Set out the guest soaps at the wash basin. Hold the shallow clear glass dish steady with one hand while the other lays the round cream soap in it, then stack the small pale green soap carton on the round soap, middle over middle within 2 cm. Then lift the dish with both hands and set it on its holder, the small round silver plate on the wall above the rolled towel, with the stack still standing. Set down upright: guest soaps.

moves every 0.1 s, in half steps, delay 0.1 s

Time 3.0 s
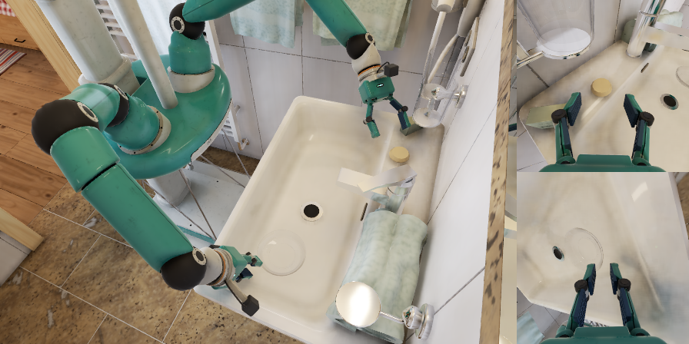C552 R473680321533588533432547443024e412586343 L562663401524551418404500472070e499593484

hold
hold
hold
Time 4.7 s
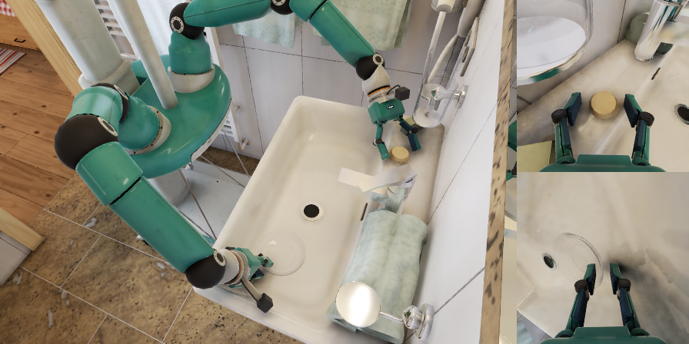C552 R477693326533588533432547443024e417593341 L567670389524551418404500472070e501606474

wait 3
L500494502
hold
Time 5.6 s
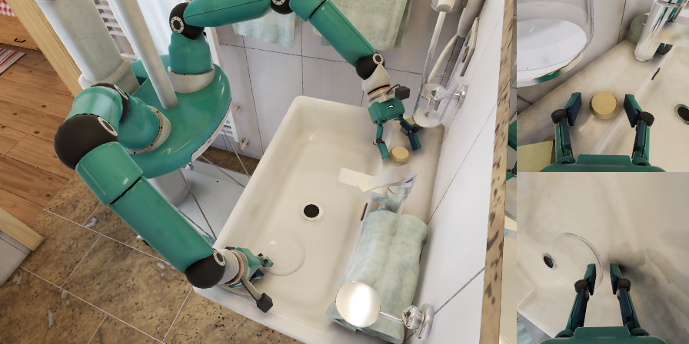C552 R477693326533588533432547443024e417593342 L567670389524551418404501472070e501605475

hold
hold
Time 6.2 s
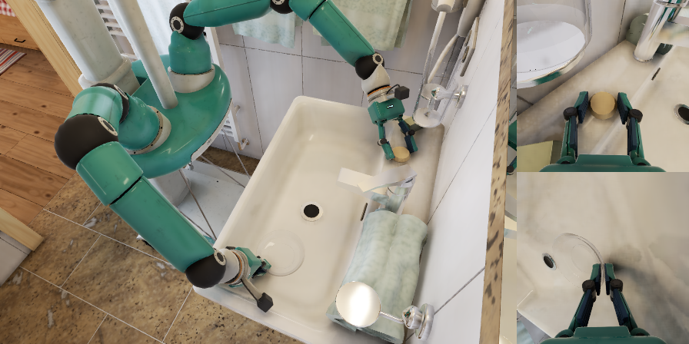C552 R478693326533588533432547443006e418593341 L567670389524551418404501472049e501605475

R523498498500498500500 L492482509
R539500497500496500500 L485474516502502500500
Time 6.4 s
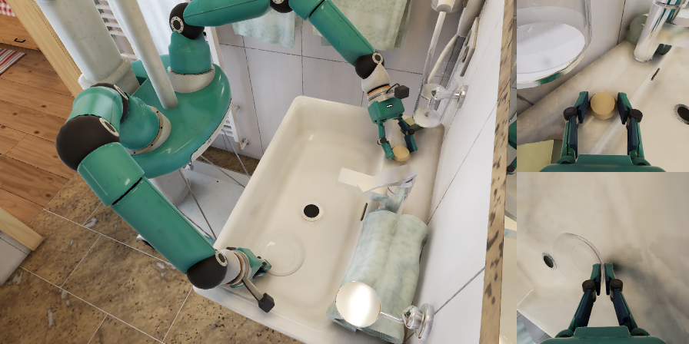C552 R479693326532588534432546443006e419594342 L566669390524551418404501472048e501604476

R556500496500492500500 L468468506502506498500
R568500494498488500500 L447468490502510498500
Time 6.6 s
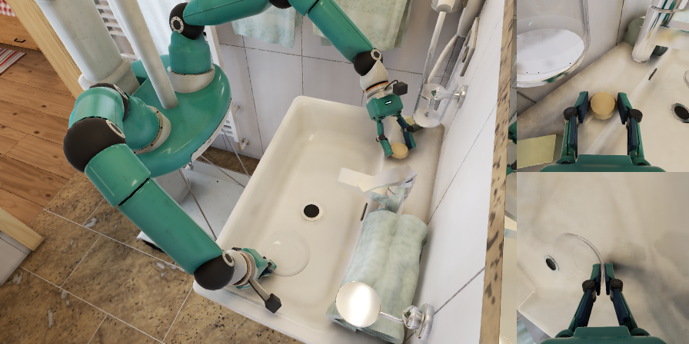C552 R484693325532588535434547441006e423598342 L565666391524552418404501473048e500599477

R570500495498488500500 L426476472505512497500
R564500495500488500500 L416486460507514497500
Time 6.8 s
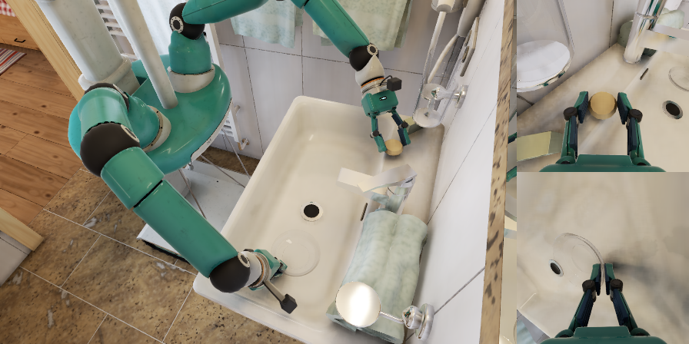C552 R491693325530589536437546438006e429603343 L558663390521552417403502476048e497594477

R550500495500490498500 L409498453506516499500
R535500496498492498500 L409506453506516503500
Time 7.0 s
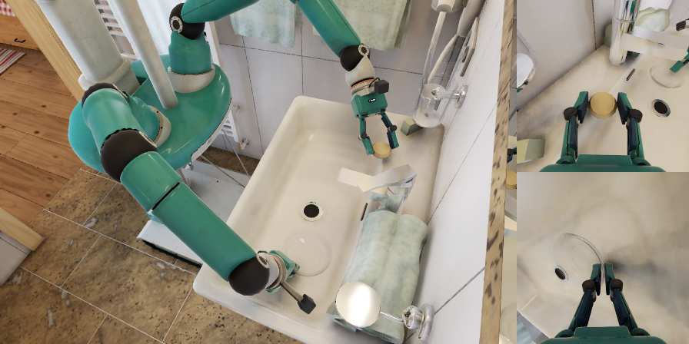C552 R497693324528588537439546436006e433609344 L549662385517554418402504482048e495591474

R518500499 L411518453506516503500
L413524454506516503500
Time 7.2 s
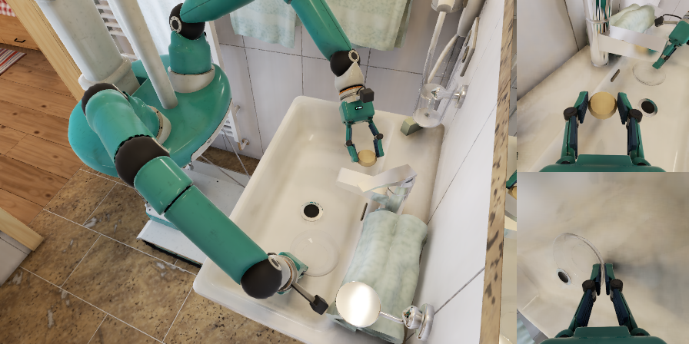C552 R501693324528588538441546434006e435611344 L539663380512556418401503487048e493589471

R502500500500500500500 L414532450505516505500
L418534446505514505500
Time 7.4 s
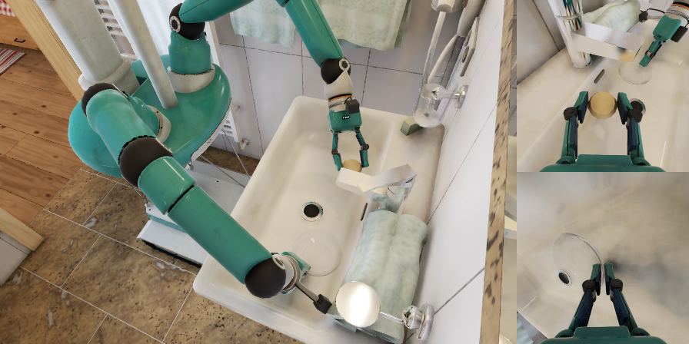C552 R501693324528589537441546434006e435612344 L530667375507558419400502493048e491590467

L425538444503512505500
L434540439501510504500
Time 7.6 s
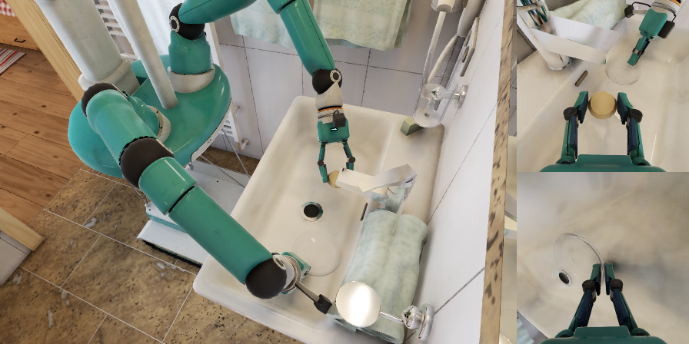C552 R501693324527588538441546434006e435612344 L522671369502559420400500498048e489592462

L444538429498508502500
L456536419494506499500
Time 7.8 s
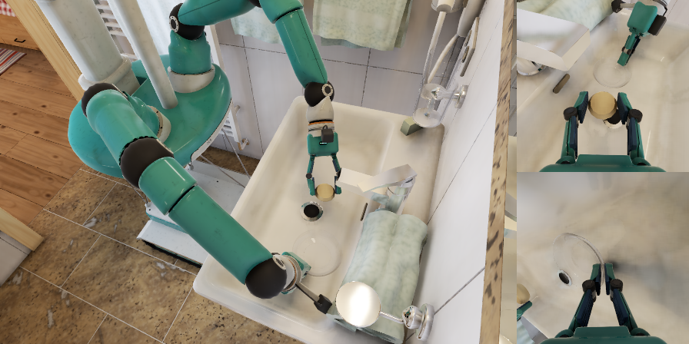C552 R501693324527588538441546434006e435612344 L515675362498560420400499502048e488596455

L471528413490504498500
L490520411487500496500
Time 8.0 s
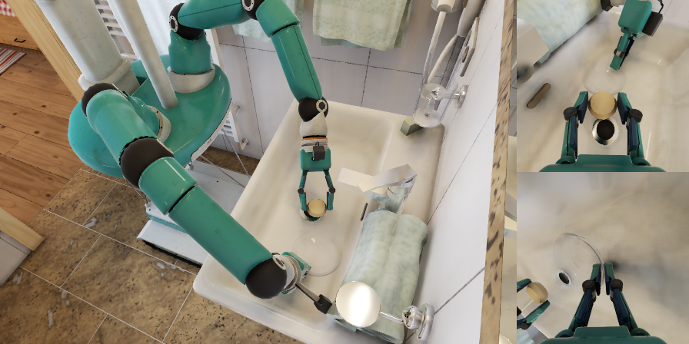C552 R501693324527588538441546434006e435612344 L510680353496558419400499504048e486602449

L501516417487498496500
L507520430489498496500
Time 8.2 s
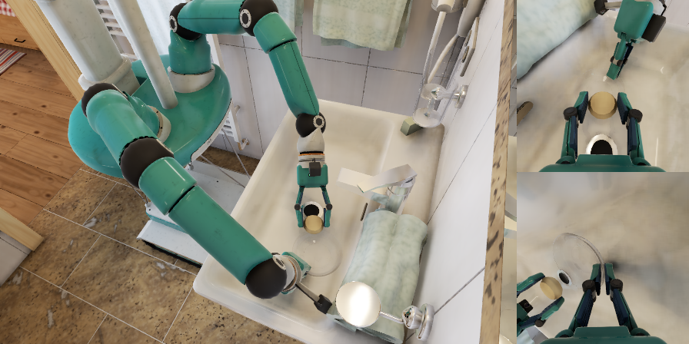C552 R501693324527588538441546434006e435612344 L509682344497554416400501504048e483610443

L508518455491498496500
L506512477
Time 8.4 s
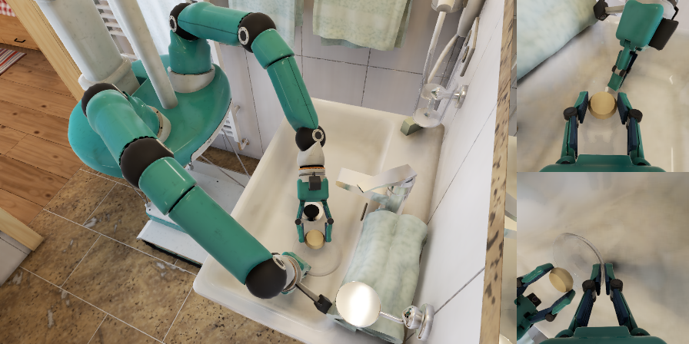C552 R501693324527588538441546434006e435612344 L510685337498551414400502504048e482617440

L504506491
L501504496
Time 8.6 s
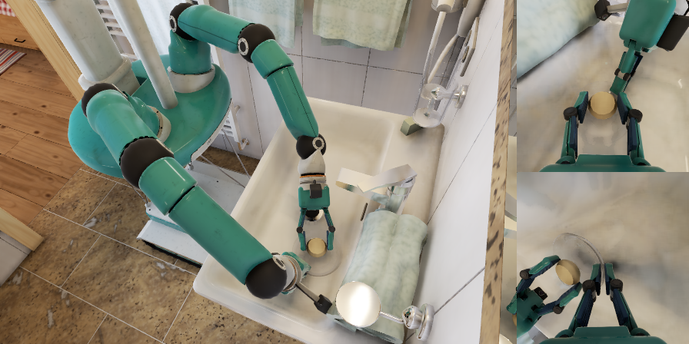C552 R501693324527588538441546434006e435612344 L510686335499550413400503503048e482619439

hold
hold
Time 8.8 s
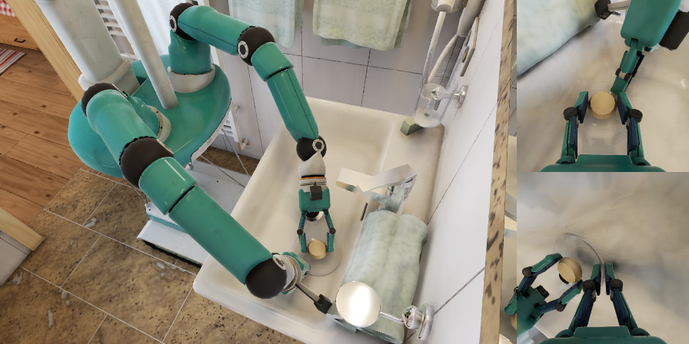C552 R501693324527588538441546434006e435612344 L510687335499550413400503503048e482619439

L500498500
L500502500
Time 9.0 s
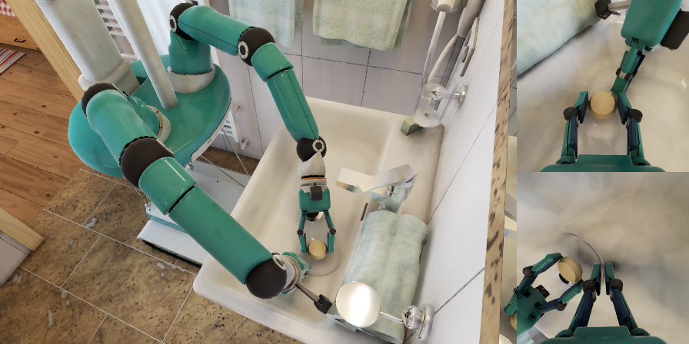C552 R501693324527588538441546434006e435612344 L510687335499550413400503503048e482619439

L500508502
L502514502
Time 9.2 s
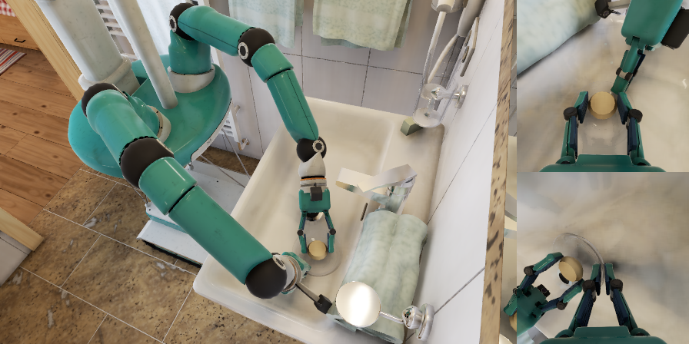C552 R501693324527588538441546434006e435612344 L511688335499550413400503503048e482620439

L502520502
L502520502500500502500
